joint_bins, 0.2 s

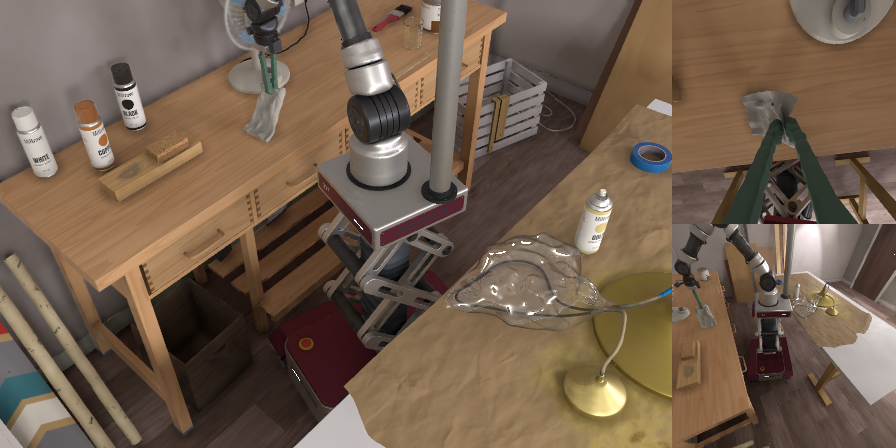R joints 94 32 15 108 -11 41 -4, 106 -489 986, 0 -1 -100, -93 -37 1, 2. Torso joints 238. Camera 789 1157 2111, -34 -64 -69, -87 50 -3

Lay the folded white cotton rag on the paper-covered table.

126 114 130 123 134 146 127 1 128
